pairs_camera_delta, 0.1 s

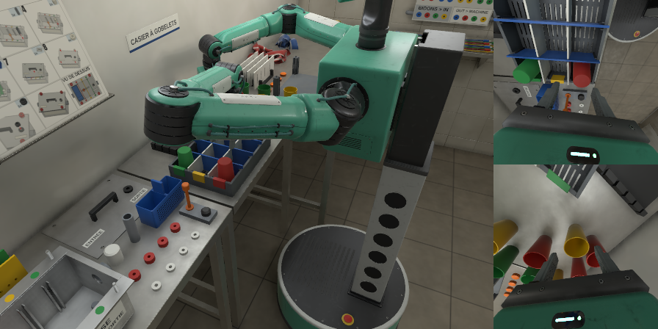R -138 -296 1413, -3 66 75, -94 23 -24, 74. L -77 -73 1080, -10 89 44, 84 32 -44, 64. Base. Camera 1618, -4 -79 -61

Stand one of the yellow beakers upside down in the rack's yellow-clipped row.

R: position x=-2 y=+3 z=+2 rotation rx=+0.1 ry=-3.4 rz=-2.9 | L: position x=+0 y=+0 z=+0 | base forward=+0 left=+0 turn_left=+0.0
